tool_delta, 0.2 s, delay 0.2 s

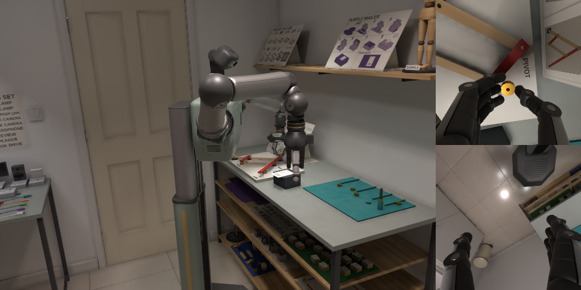R 245 427 1138, 0 100 -1, 19 1 98, 126, tips 0 -75 145, 23 74 147, 0 74 147, -23 74 147. L 376 702 2221, 0 100 0, 100 0 7, 22, tips 0 20 145, 23 -13 146, 0 -20 147, -23 -14 145. Base. Camera 800, -1 27 96, 100 5 0

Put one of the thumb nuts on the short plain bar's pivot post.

R502501499500500500500 L502499500500500500485t500493498i500501500m500508498r500502500 B500500500
